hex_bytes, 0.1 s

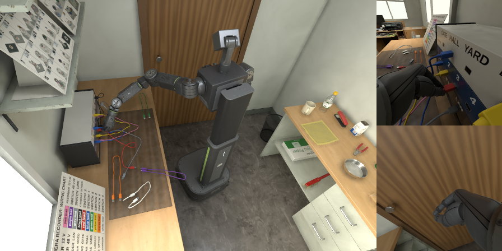R 202 1081 1564, -92 37 13, 18 12 98, 0, tips 10 37 103, 17 43 105, 5 36 58, -8 35 51, -18 33 46. L -485 1155 918, -61 78 -12, -27 -6 96, 0, tips 10 -35 105, 14 -45 106, 5 -37 62, -8 -34 56, -18 -33 50. Base. Camera 1282, 6 76 65, 100 -8 0

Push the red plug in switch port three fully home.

7FE8027FC800800800FFF80080080080080080080080080080080080080080080080580D80C800800800FFF8067AF7E380883E7E6800800800800800800800800800800800800
